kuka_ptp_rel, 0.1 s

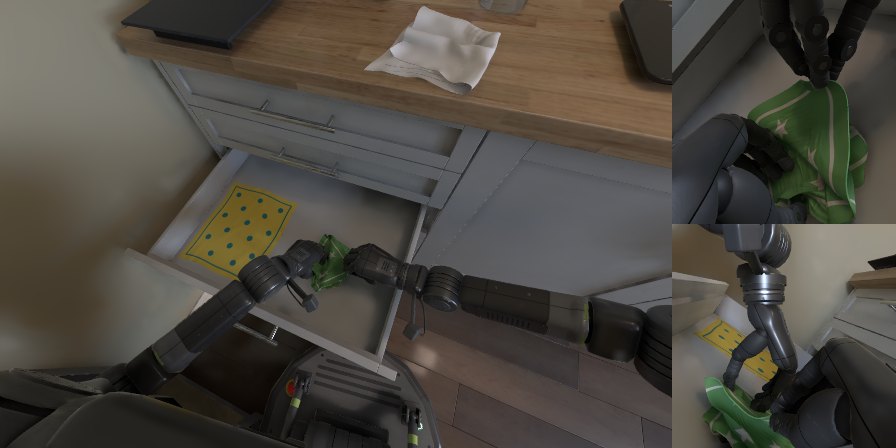R joints 66 33 -103 99 53 11 -5, 390 76 550, 11 61 -78, 17 77 62, 0, tips 12 39 125, 17 49 125, 4 46 125, -12 47 121, -28 49 110. L joints 4 32 -25 120 10 -55 16, 395 172 492, 4 2 -100, -92 38 -3, 30, tips 15 -24 125, 21 -69 125, 4 -69 125, -13 -70 122, -28 -72 109. Torso joints 110. Base. Head 14 46. Camera 209 20 1154, 44 17 -88, 23 -97 -7

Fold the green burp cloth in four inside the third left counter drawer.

L: PTP_REL {A1 -0.81, A2 0.68, A3 0.44, A4 0.36, A5 0.23, A6 0.57, A7 0.10}
L: GRIP(30.3)
